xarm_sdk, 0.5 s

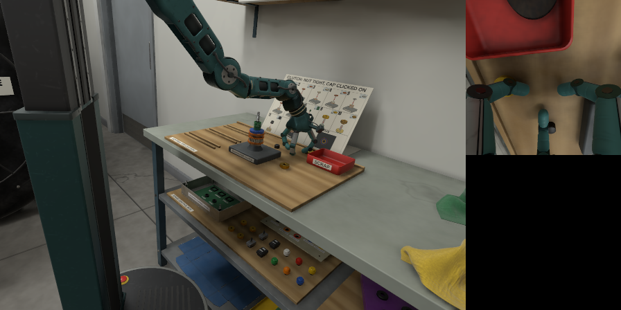R 595 165 19, 0 0 -100, -100 9 0, 50, tips 0 -33 138, 29 17 138, -29 17 138. Base. Camera 153 -738 398, 20 90 -38, 98 -19 6
arm.set_servo_cartesian([594.9, 164.6, 19.1, -179.9, 0.0, -95.2])
arm.set_gripper_position(287)
arm.move_thumb(0.0, -33.3, 138.0)
arm.move_index(28.8, 16.7, 137.8)
arm.move_middle(-28.6, 16.5, 137.8)
base.move(0.0, 0.0, 0.0)

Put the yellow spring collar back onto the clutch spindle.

arm.set_servo_cartesian([595.1, 164.9, 44.1, -179.9, 0.0, -95.3])
arm.set_gripper_position(259)
arm.move_thumb(0.0, -30.3, 137.0)
arm.move_index(27.6, 15.5, 136.6)
arm.move_middle(-27.4, 15.4, 136.5)
base.move(0.2, 0.0, 0.0)
